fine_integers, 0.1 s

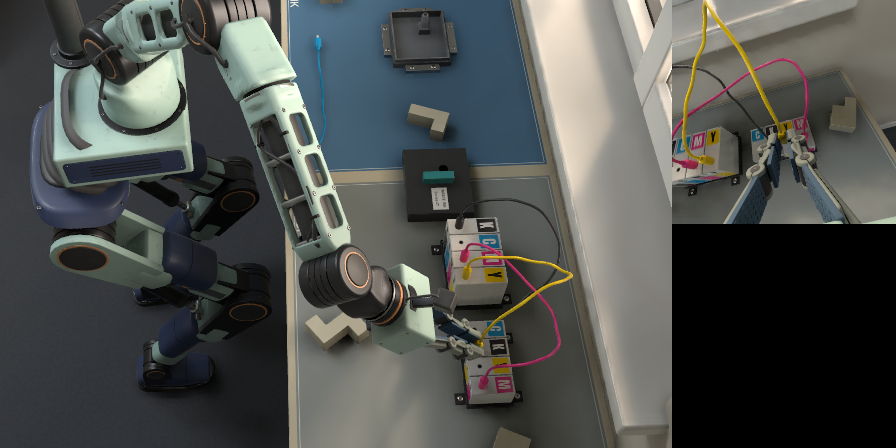R 465 -541 126, 66 -7 -75, -11 -99 -1, 11. Base. Camera 196 -1036 1275, 9 53 -84, 99 -16 0
46488,-54117,12603,29015,-1719,11050,1132,0,0,0

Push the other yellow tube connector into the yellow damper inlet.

47582,-54194,12334,28961,-1762,11063,0,-5,-4,-1
